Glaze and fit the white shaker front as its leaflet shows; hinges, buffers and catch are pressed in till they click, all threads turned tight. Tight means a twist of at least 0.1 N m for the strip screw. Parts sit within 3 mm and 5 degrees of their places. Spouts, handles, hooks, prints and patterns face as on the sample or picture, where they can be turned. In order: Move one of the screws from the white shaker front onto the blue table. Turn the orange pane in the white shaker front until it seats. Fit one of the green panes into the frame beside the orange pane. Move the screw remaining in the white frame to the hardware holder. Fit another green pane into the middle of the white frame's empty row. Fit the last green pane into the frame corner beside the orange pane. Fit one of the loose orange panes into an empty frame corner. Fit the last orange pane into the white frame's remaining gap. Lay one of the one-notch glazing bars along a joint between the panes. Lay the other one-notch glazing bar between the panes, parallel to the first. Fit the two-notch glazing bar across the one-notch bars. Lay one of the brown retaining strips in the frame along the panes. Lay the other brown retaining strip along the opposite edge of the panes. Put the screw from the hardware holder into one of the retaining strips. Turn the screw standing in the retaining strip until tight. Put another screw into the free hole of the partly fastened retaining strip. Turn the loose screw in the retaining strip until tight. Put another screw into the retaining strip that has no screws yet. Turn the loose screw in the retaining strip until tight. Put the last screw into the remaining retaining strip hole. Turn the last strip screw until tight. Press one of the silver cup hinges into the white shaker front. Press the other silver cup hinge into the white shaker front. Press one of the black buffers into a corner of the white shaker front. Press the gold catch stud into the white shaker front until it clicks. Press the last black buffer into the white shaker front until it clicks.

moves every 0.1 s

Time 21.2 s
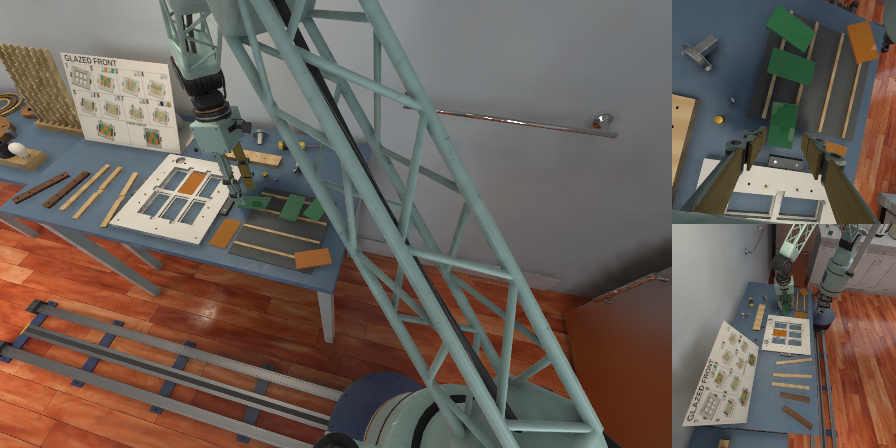C556 R429664395508598482485483403070e476505338

R500515500499500500500
R499518500
R499515500499500500500
R500510500
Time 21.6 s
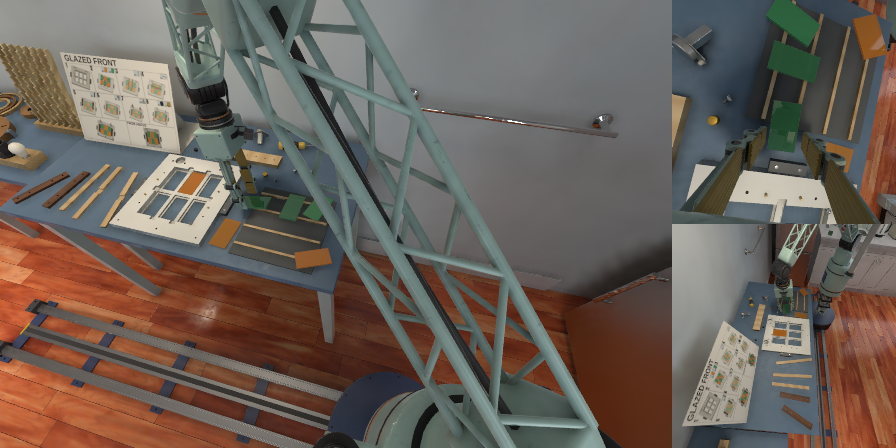C556 R429671395509598480485482403070e475509341

R500508500
R500504500
hold
hold
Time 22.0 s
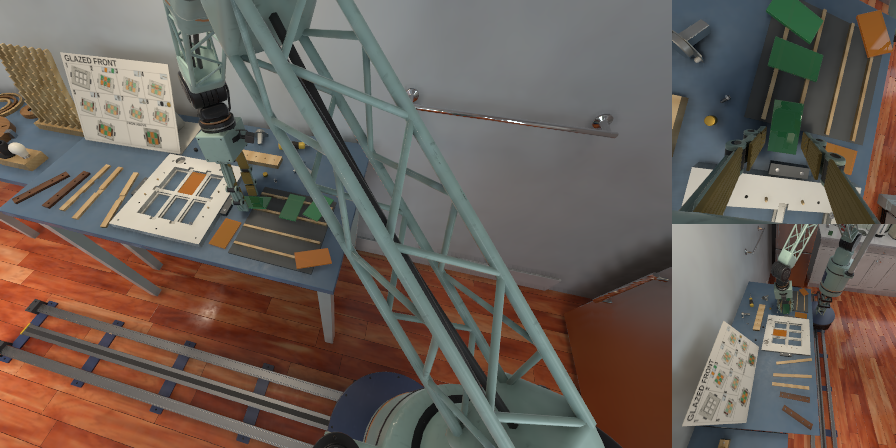C556 R429673395508598480485482403070e474511342

hold
R500500500500500500480
hold
hold
hold
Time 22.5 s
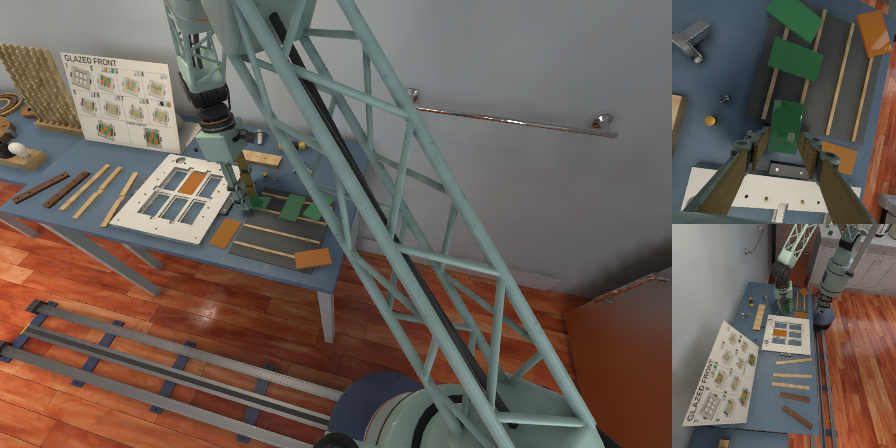C556 R429673395508598480485482403056e474511342

hold
hold
R500494500500499500493
R499484500500499500504
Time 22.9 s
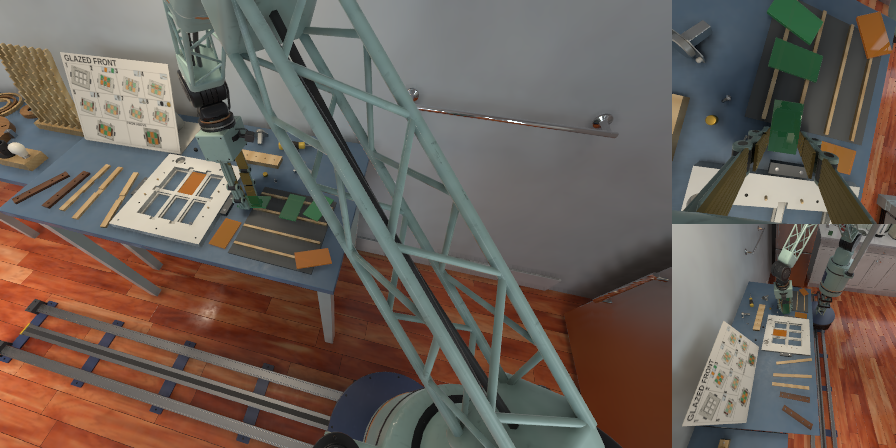C556 R429671395508598480486482403055e475510341

R494476501500493500500
R484474505501483501500
R475480508501473501500
R470491509501467502500
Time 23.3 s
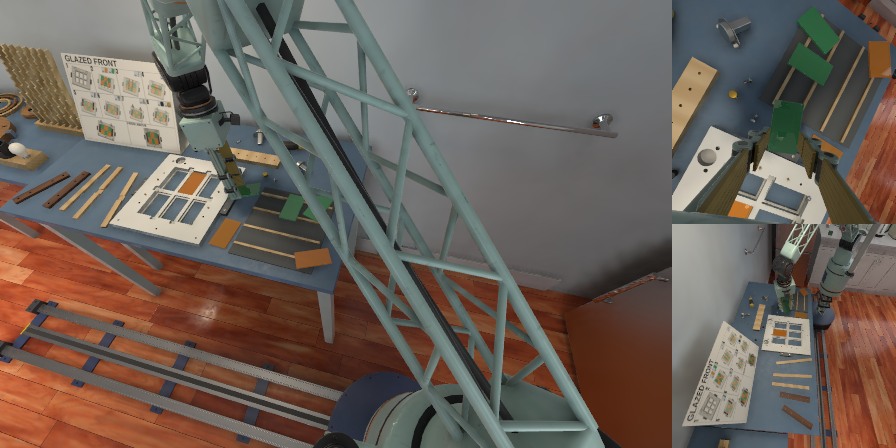C556 R423662397511598484509483402055e472507338

R467500510501464503500
R466501510501463504500
R466501510501463504500
R466501510501463504500
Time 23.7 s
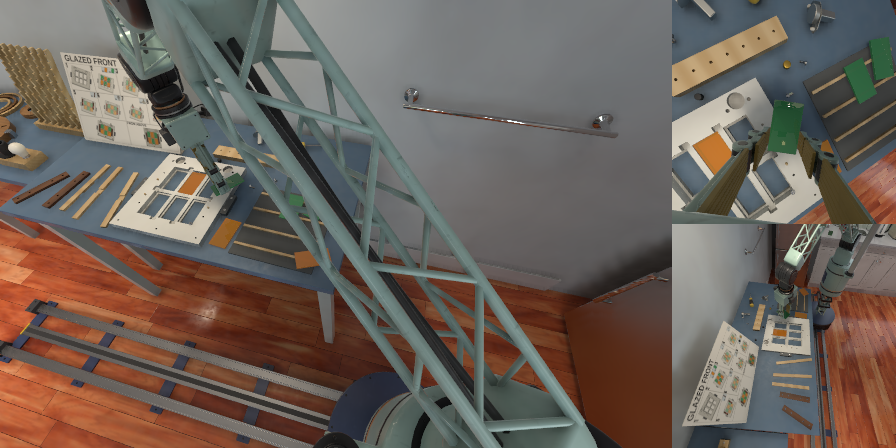C556 R407662402514599491566484426055e463514335

R467501510500464504500
R468500510499465504500
R472502508499469504500
R478506506499476503500
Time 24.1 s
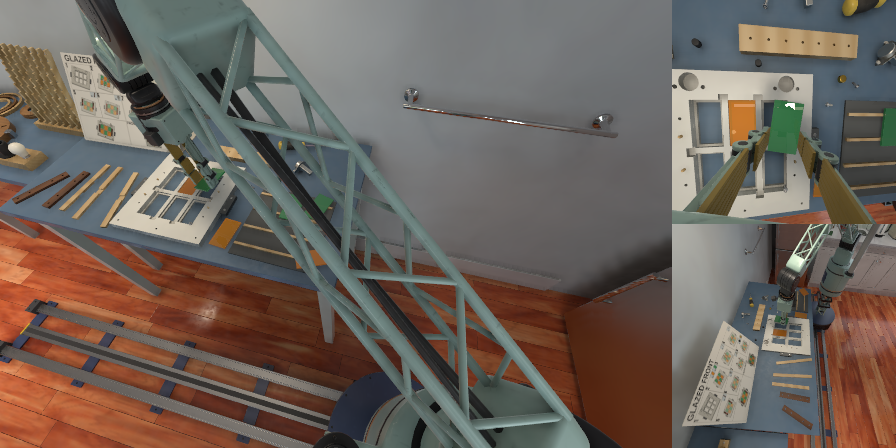C556 R394662405513599495594486468055e456522335

R486511504500485503500
R494516502
R499514501501499501500
R501507500
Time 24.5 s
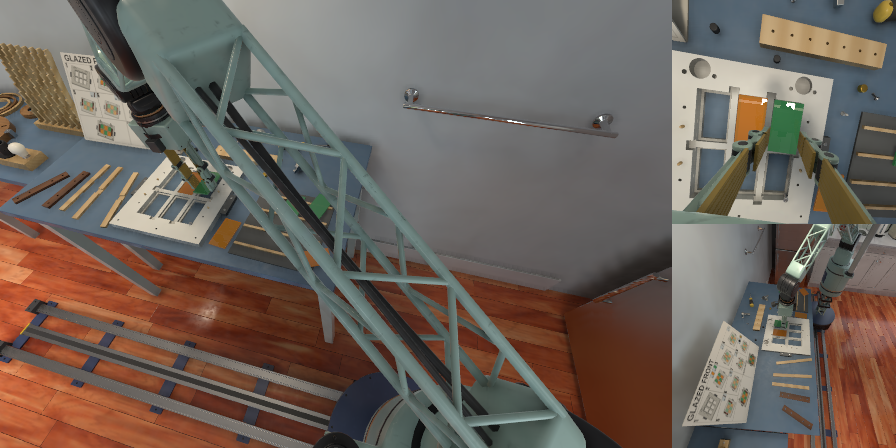C556 R391668406512599497596488476055e454526336

hold
hold
R500499500
hold
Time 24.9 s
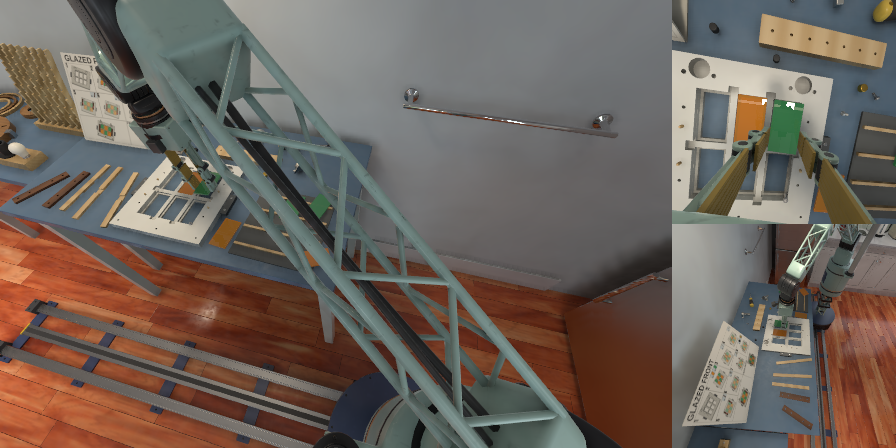C556 R391668406512599497596488476055e454526335

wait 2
R499499500
hold
R500500500
hold
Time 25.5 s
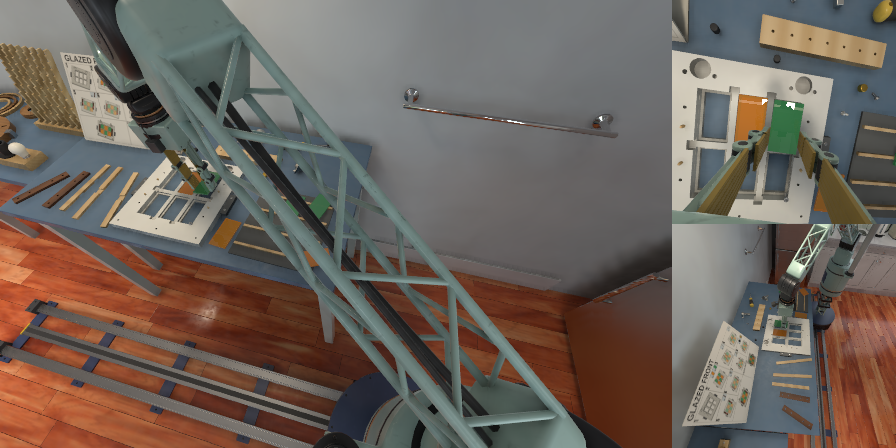C556 R391668406512599497596488476055e454526336

hold
R500503501499499501500
R501507501498499501500
R501509501
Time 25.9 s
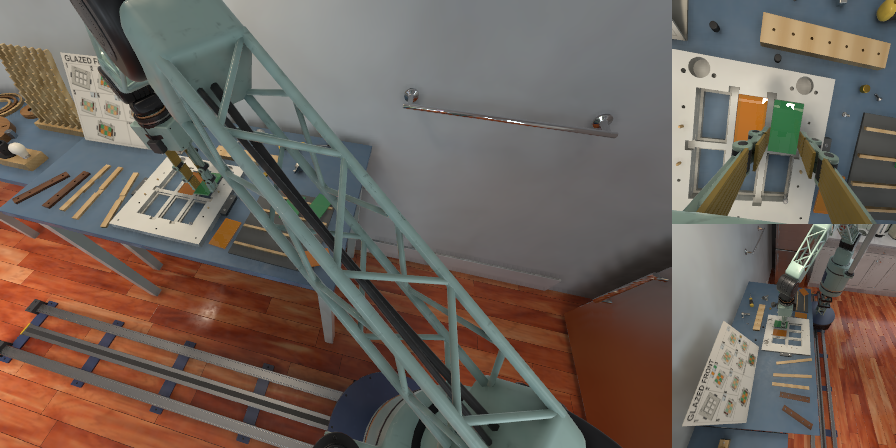C556 R391669406511599496597488477055e454527336

R500507500
hold
hold
hold
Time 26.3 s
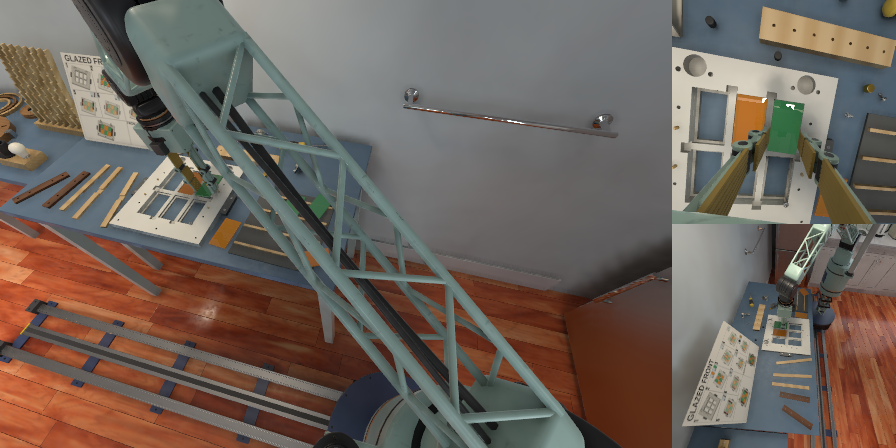C556 R391671406511599495597488477055e454528337

hold
R500501500500500500510
R500501500500500500509
hold
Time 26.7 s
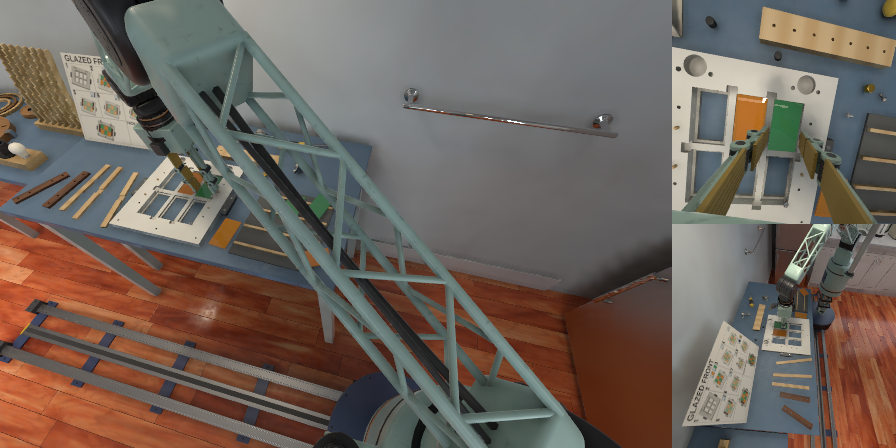C556 R391671406511599495597489477061e454528337

hold
R500495500
R500485499
R500475491
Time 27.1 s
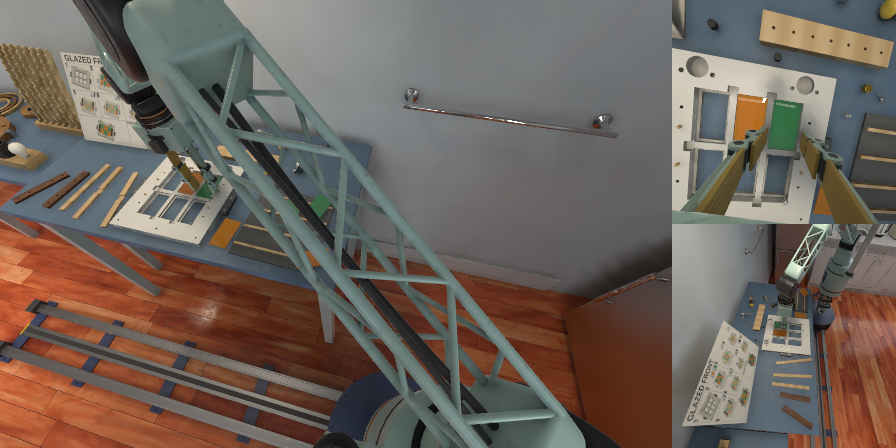C556 R391668406511599495597489477065e454526336

R499470478501500502500
R498475462502500503500
R498487446502500504500
R496498440501500505500
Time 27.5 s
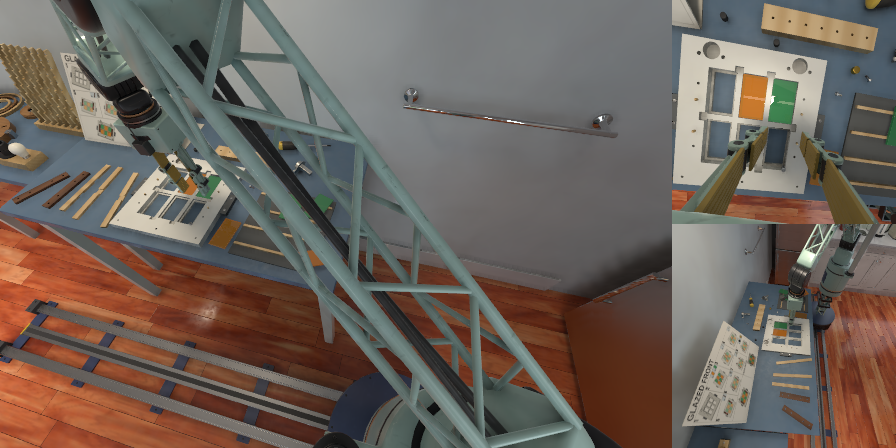C556 R391659391506600498597494477065e457509325

R497500442501501505500
R498502455500501503500
R498508472499500502500
R498510489
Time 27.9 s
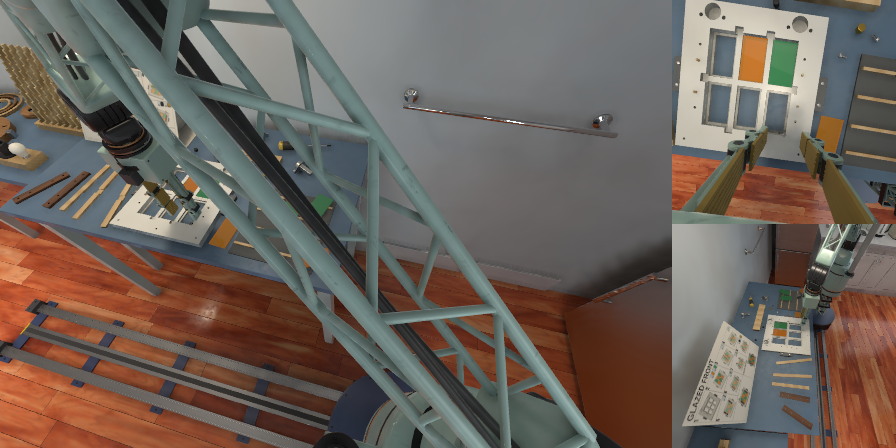C556 R390660372500600501597500476065e458498314

hold
R500501500
hold
R500500500500500500500
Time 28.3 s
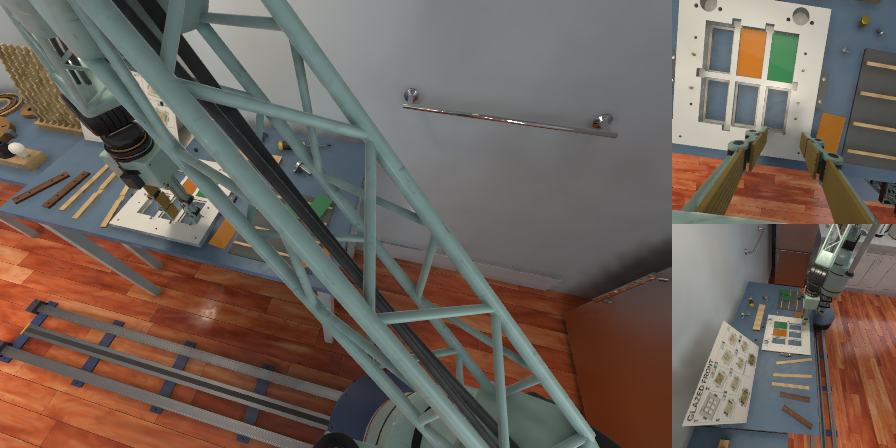C556 R390662370500600500597500476065e457498314

hold
hold
R500508500500500500460
R499515500500500500460
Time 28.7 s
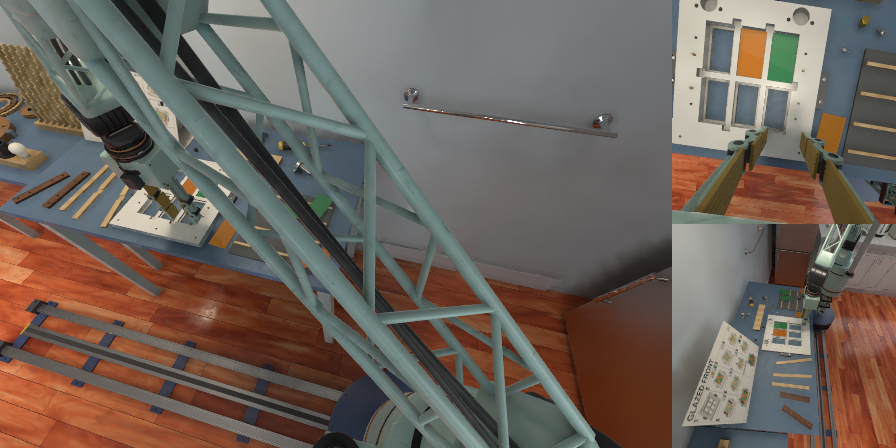C556 R390663370500600500597500476065e457499314

R499518500500500500460
R500514500
R500511500500500500465
R500508500
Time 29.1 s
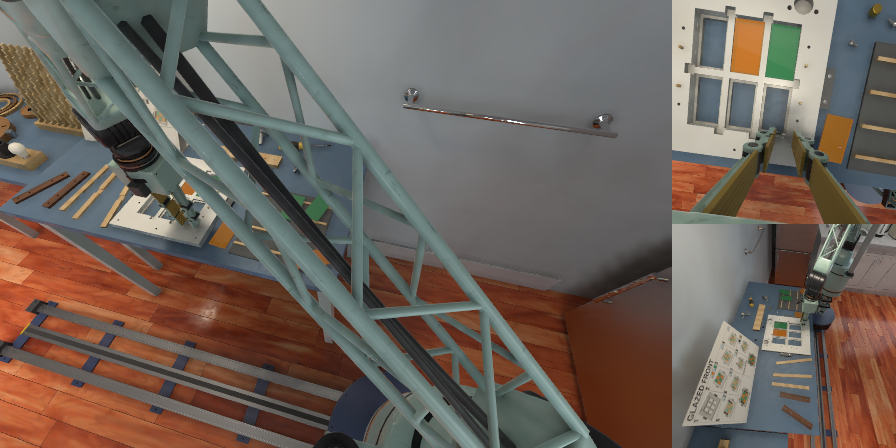C556 R390670370500600500597500476026e455503316

R500504500
hold
hold
hold
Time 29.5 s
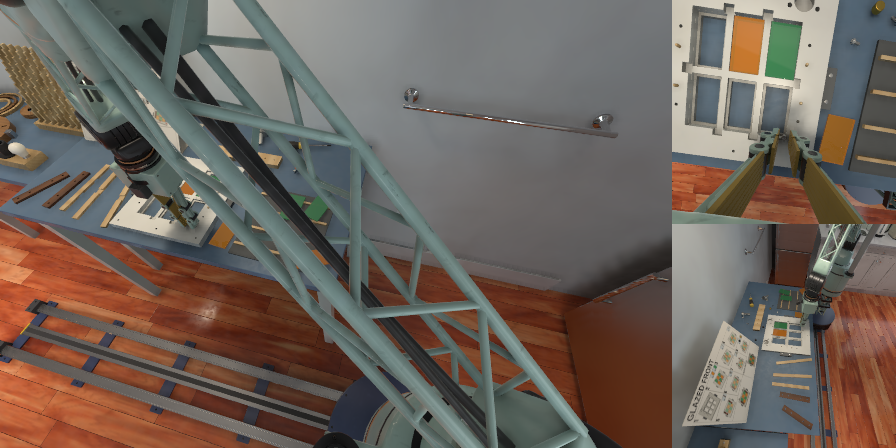C556 R390670370500600500597500476019e455503316

hold
R500501500500500500490
R500501500500500500490
R500500500500500500490
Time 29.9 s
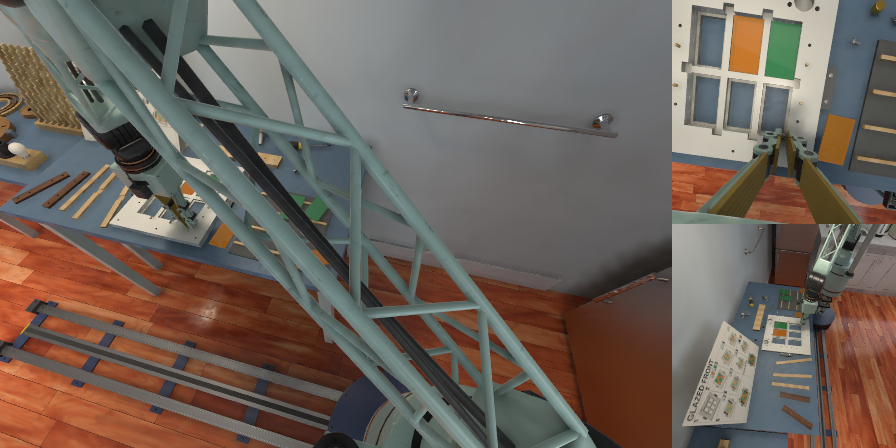C556 R390671370500600500597500476010e454504316

hold
hold
hold
R500494501
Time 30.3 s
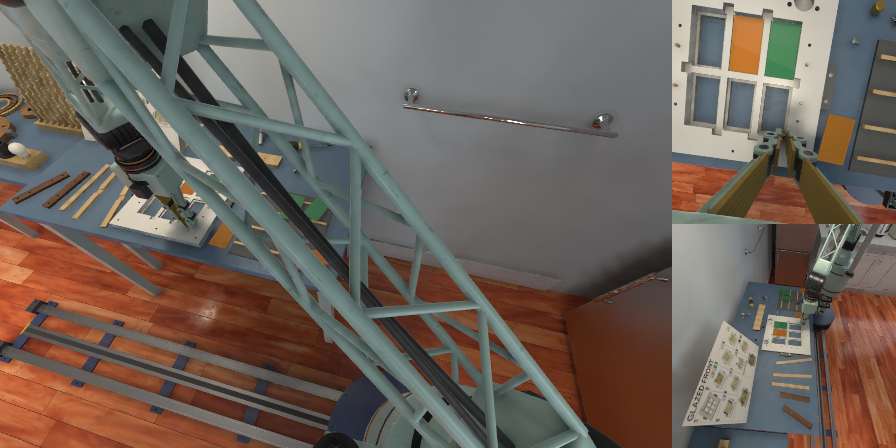C556 R390671370500600500597500476009e454504316

R500484501
R502476509
R506476524
R511483542
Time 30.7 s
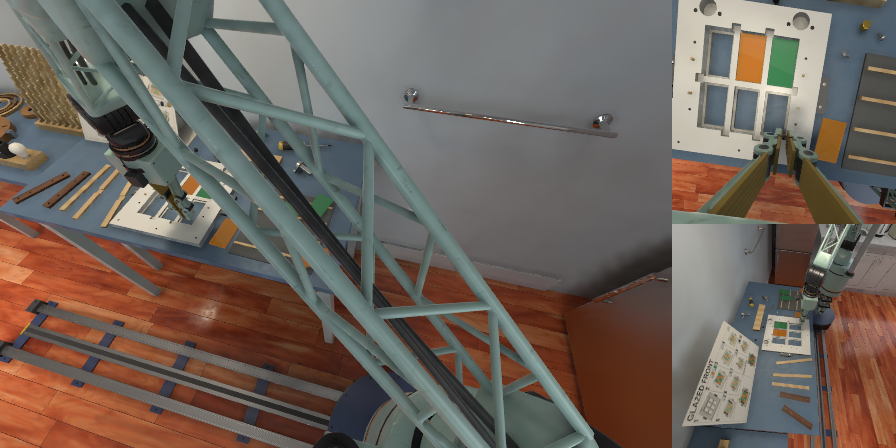C556 R390663373500600501597500476009e458500317

R514492555
R515499561
R516502563
R516502563
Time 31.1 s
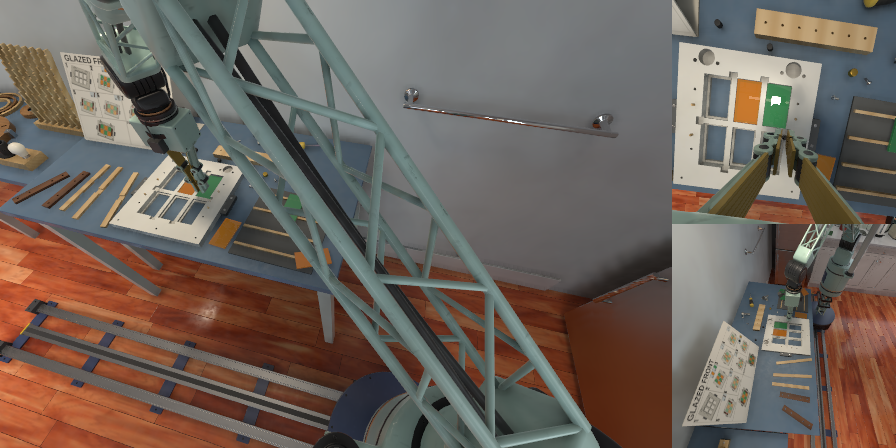C556 R397660400501600498597499476009e463508331

R516502564
R516502563
R516501563
R515501562
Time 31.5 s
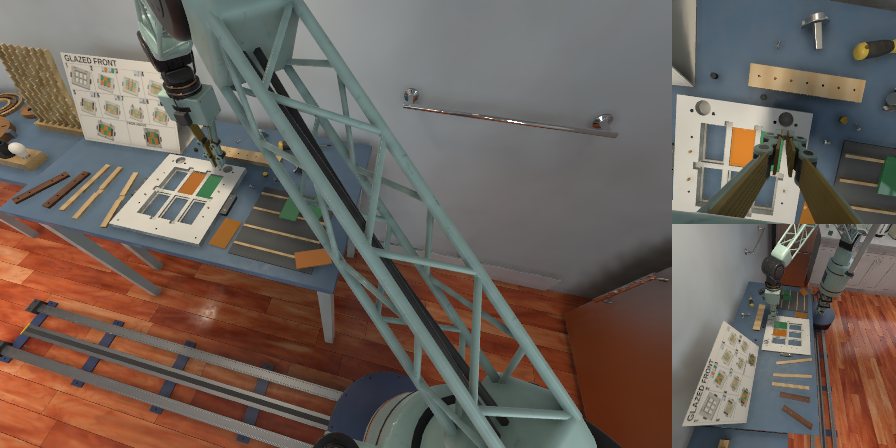C556 R404659427500600498597499476009e468522345

R515502560
R513504552
R509508539
R505513524
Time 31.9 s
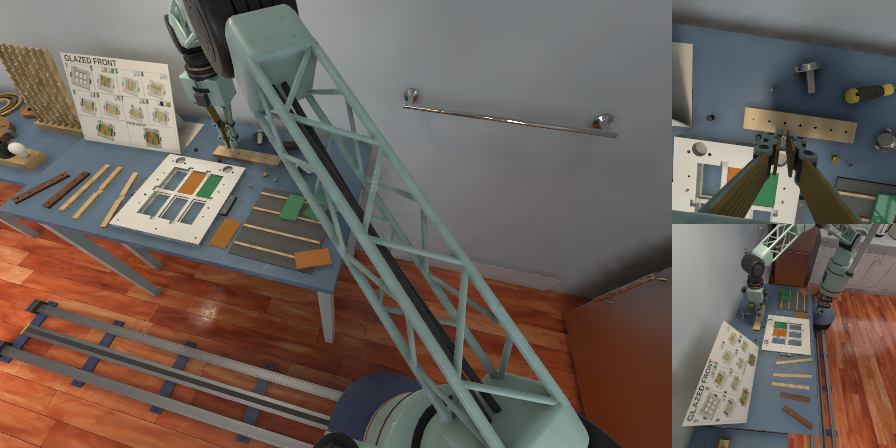C556 R409661448500600498597499476009e472539357

R502517511
R501515503
hold
hold
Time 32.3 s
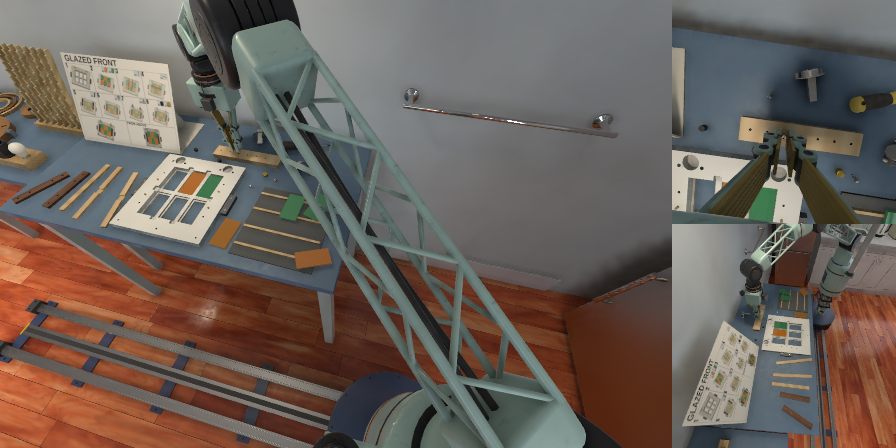C556 R410666451500600499597500476009e471542359

hold
hold
hold
hold
R500501500
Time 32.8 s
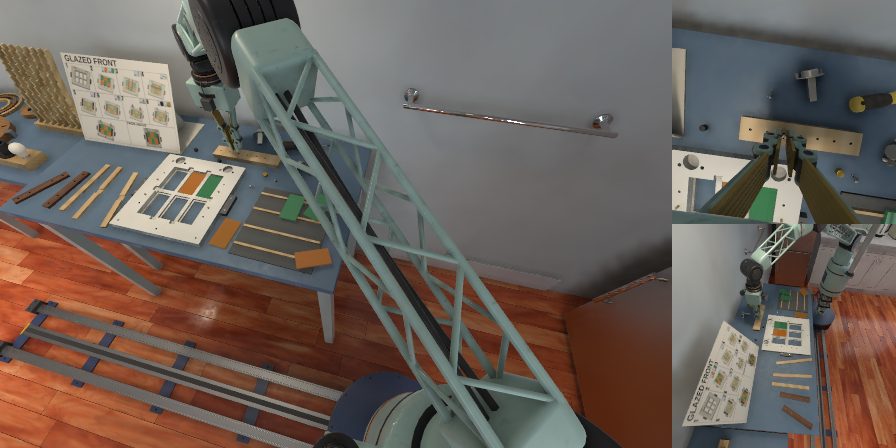C556 R410666451500600500597500476009e471542359

hold
hold
hold
R500503499
R500505499
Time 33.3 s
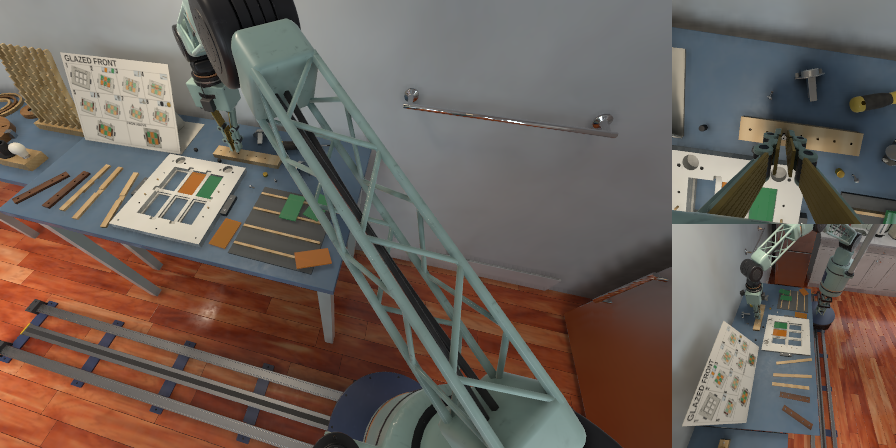C556 R410666451500600500597500476009e471542359

R500506500
R500504500
R500504500
R500503500
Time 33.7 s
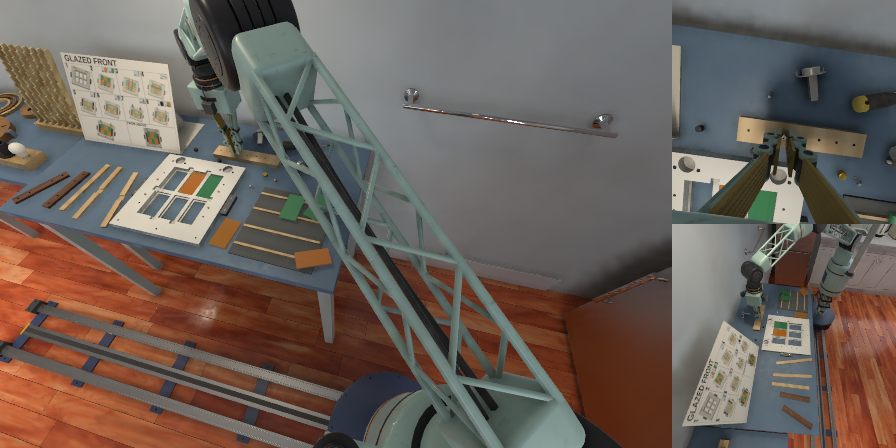C556 R410668451500600500597500476009e471543359

R500502500
hold
hold
R500500500500500500540
R500500500500500500540
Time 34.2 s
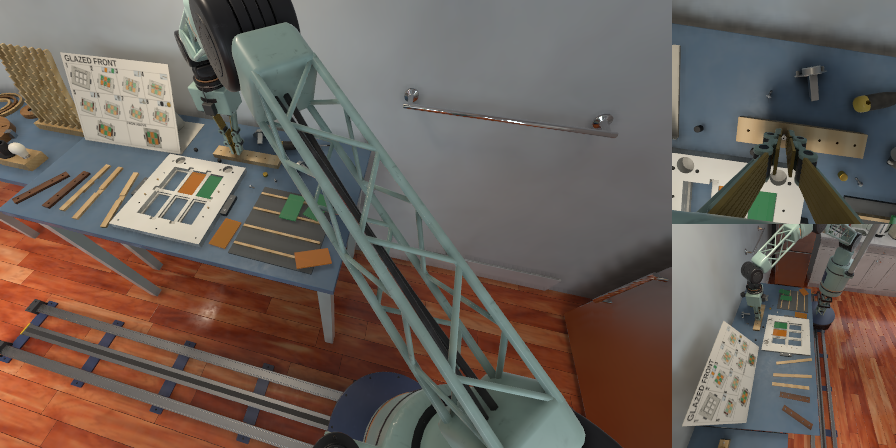C556 R410669451500600500597500476009e471543359

R500500500500500500540
R500500500500500500540
R500500500500500500540
R500500500500500500526
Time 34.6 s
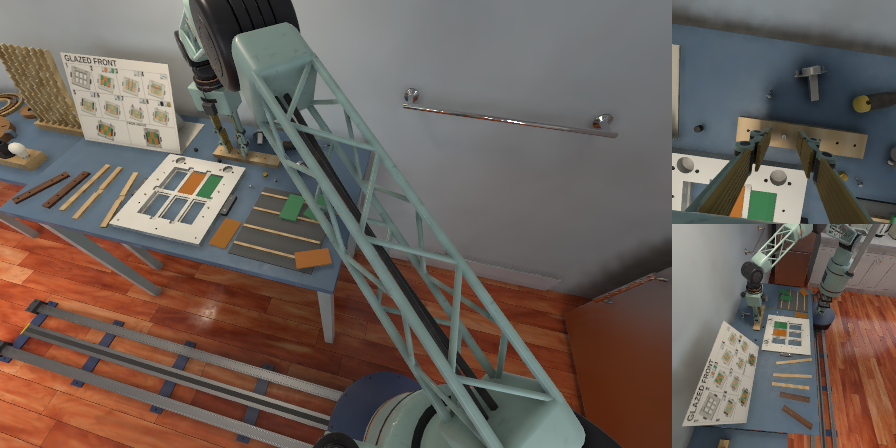C556 R410669451500600500597500476051e471543359

hold
hold
R500495500
R500485500
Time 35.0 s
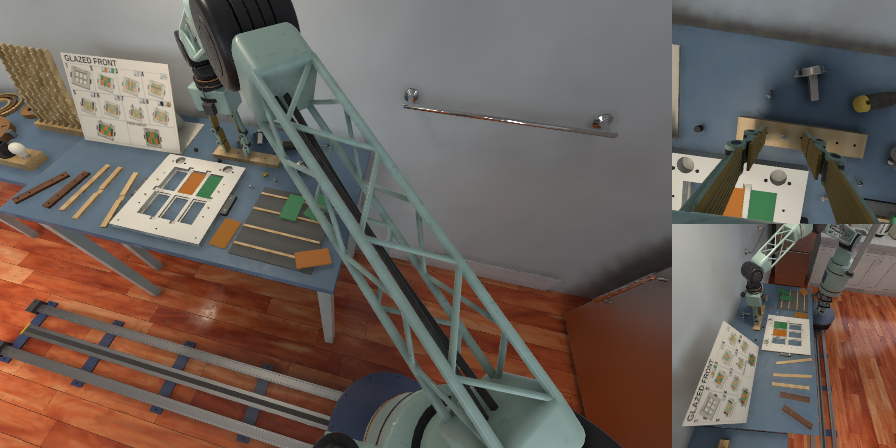C556 R410669451500600500597500476070e471543359

R506478495500501500500
R518478486500502500500
R531483477500503500500
R541491470500504500500
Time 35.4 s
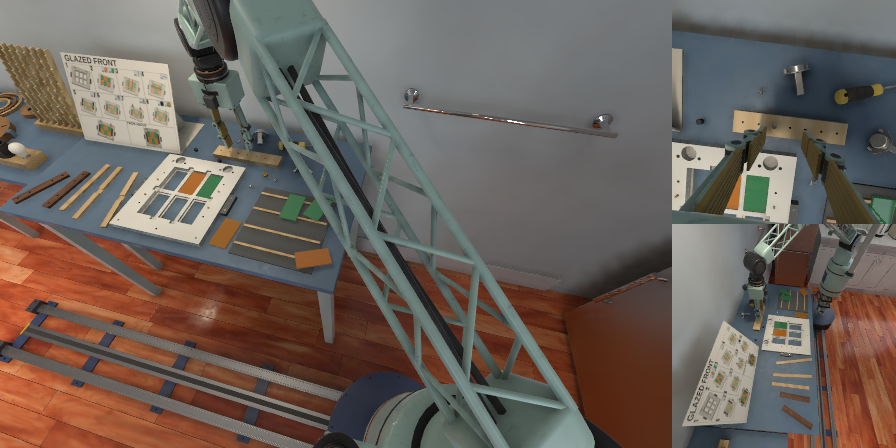C556 R417660446500600501596501474070e476528355

R547498466499505500500
R549500464499505499500
R549499464498505499500
R549499463498505499500
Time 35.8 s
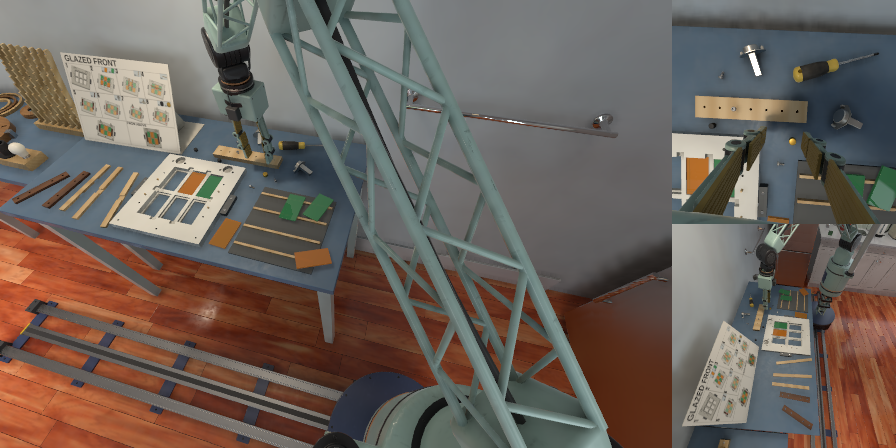C556 R435660433499600502595502467070e488506347

R549500464498505498500
R549499463497505498500
R549500464497505498500
R549500465498505498500
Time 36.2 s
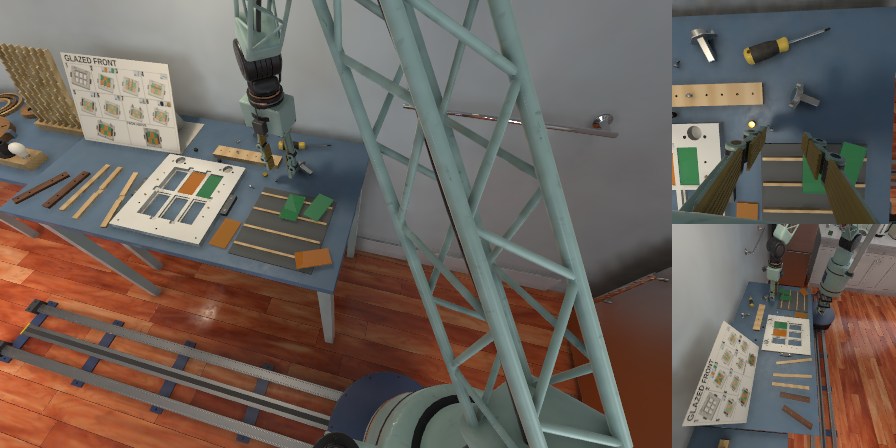C556 R459660415498600502591502459070e499491340

R549500465498505498500
R549500464497505498500
R547500465497505498500
R543500468498505498500
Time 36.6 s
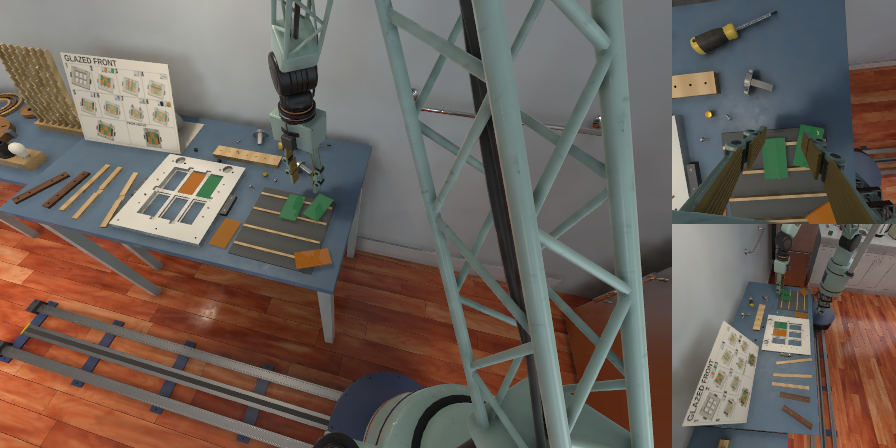C556 R480660399498600502588502452070e510480334

R533504476498504498500
R519510486
R508511495
hold
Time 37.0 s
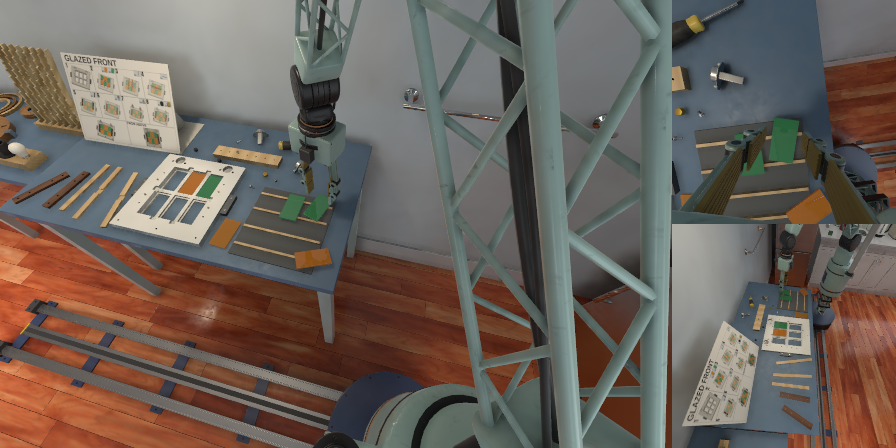C556 R490663392499600501586501449070e515478333

R500501501499500499500
hold
hold
hold
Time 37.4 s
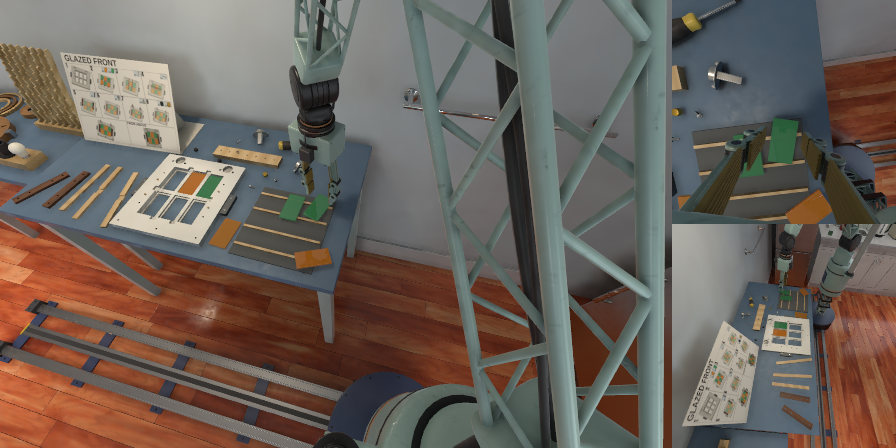C556 R490663392500600500586500449070e514478334

R500507500
R500515500
R500518500
R500514500
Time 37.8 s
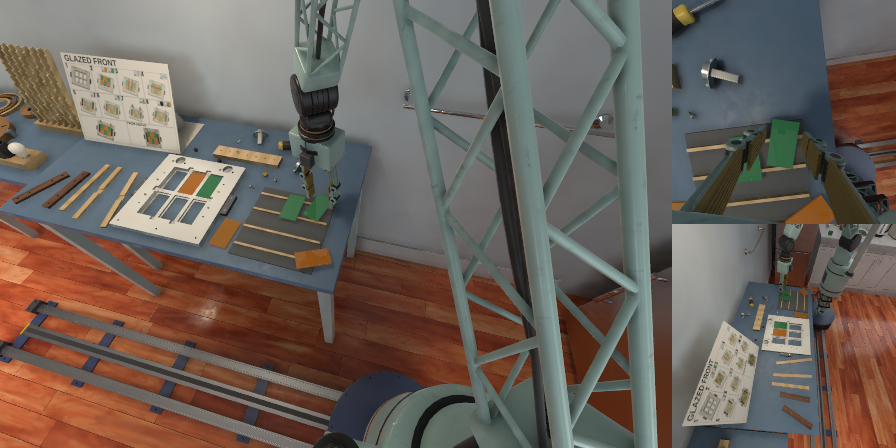C556 R490668392500600500586500449070e513482337

R500510500
R500508500
R500504500
R500501500
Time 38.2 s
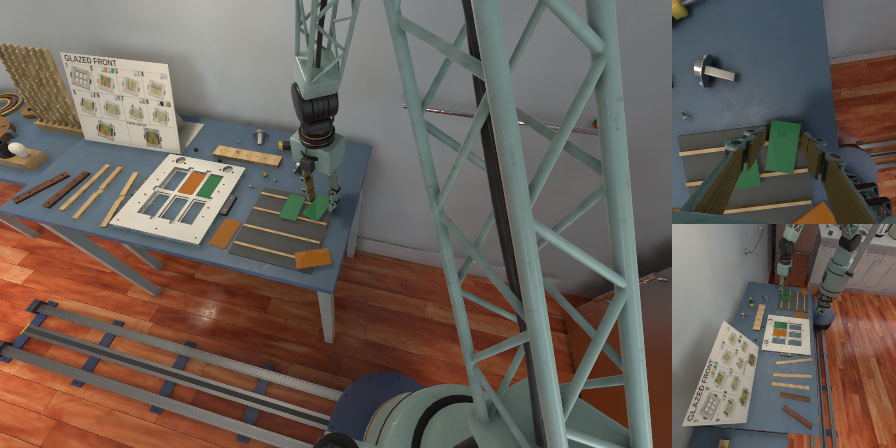C556 R490671392500600500586500449070e512484339

hold
hold
R500500500500500500480
hold
hold
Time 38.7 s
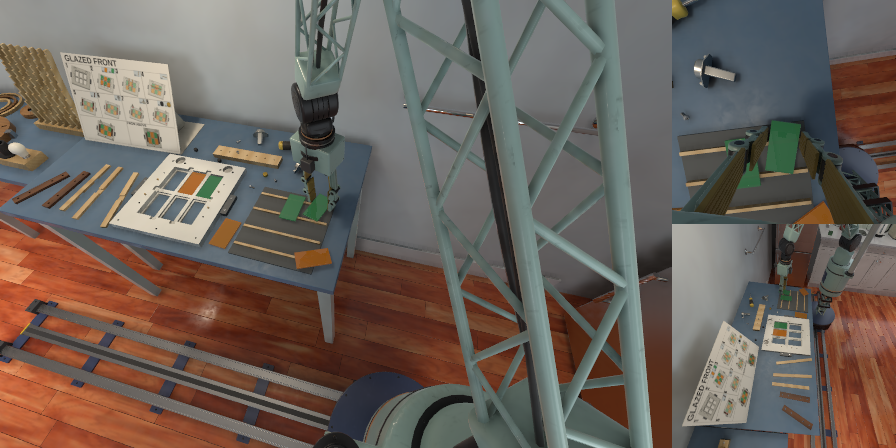C556 R490671392500600500586500449057e512484339

hold
hold
hold
R500494500500500500493
R500485500500500500504
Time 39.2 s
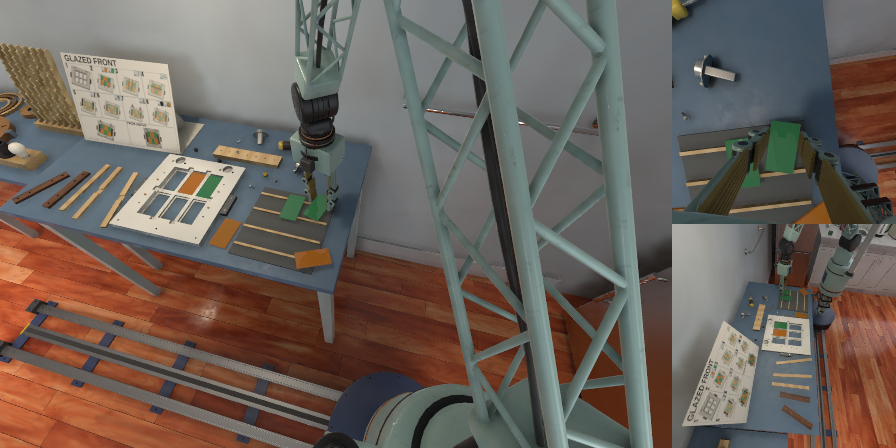C556 R490671392500600500586500449055e512483338

R491479500
R475479500500499500500
R458485500499497499500
R445493500500496500500
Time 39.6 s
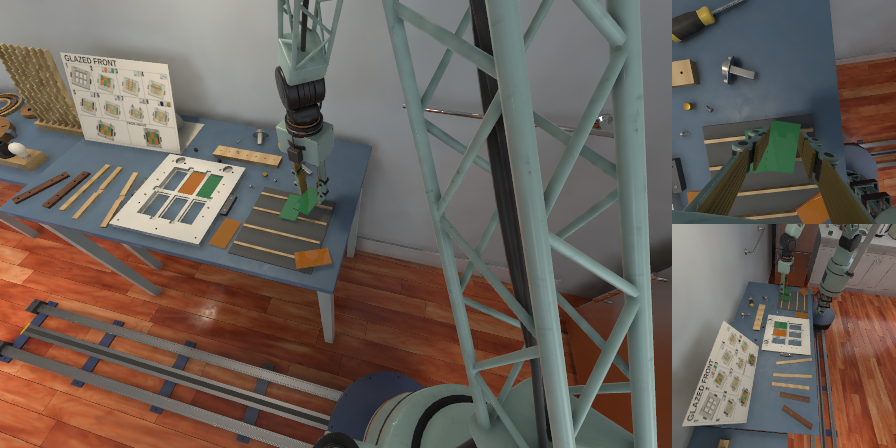C556 R480662392500600500587500451055e508480333

R439500501500496501500
R438500501500495501500
R438500501500495502500
R438501500500496502500
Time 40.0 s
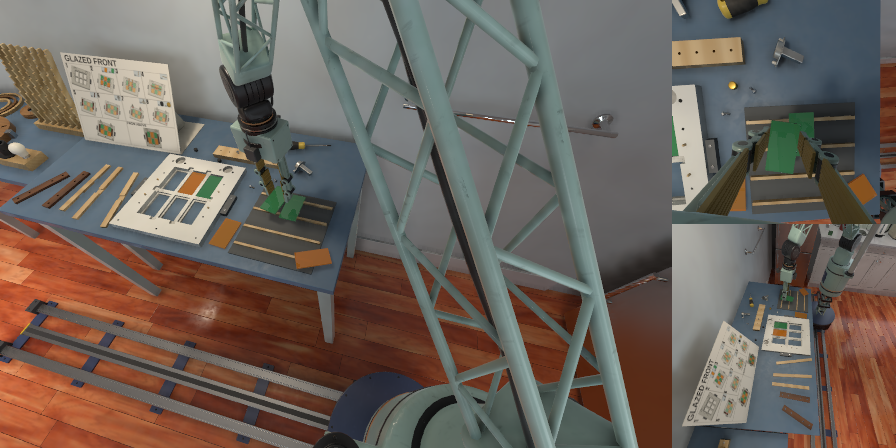C556 R454662392502600500590498457055e493485330

R439501500501496502500
R438501500501495502500
R438500501500495503500
R438501501500496503500
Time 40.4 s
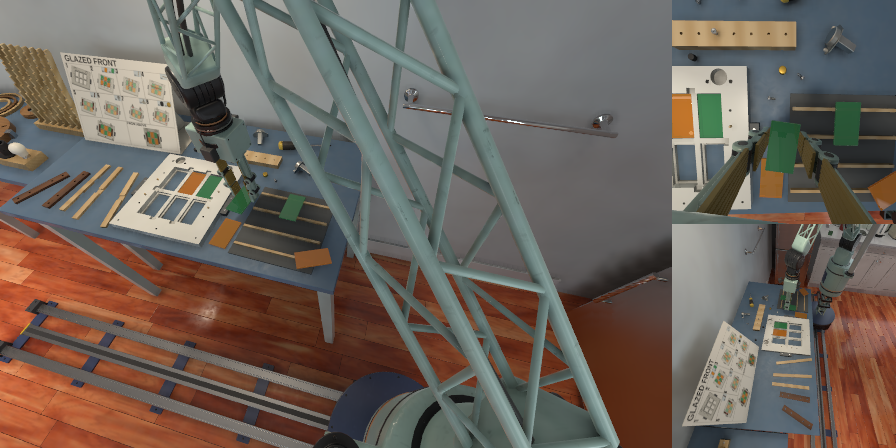C556 R427662392502600500593498463055e478493328

R439501501500496502500
R438501500501496502500
R439501500501496502500
R438500501501495503500
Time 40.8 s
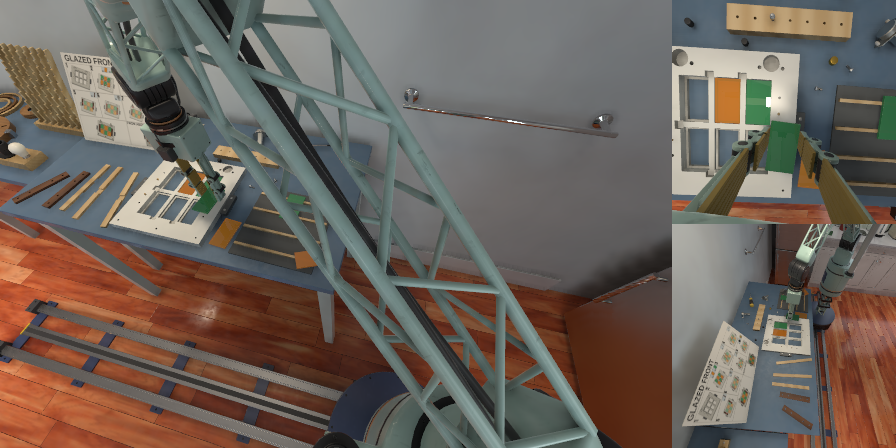C556 R400662392502600499595498468055e463504327

R440501501501495503500
R443501501501496502500
R452503501501497502500
R464507501501497502500
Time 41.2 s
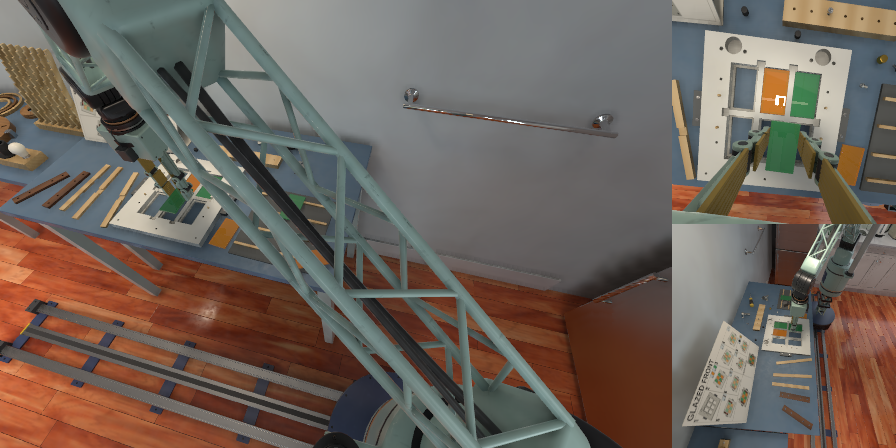C556 R379662392502600499597498474055e451517325

R479512501
R492516501
R499514501
hold
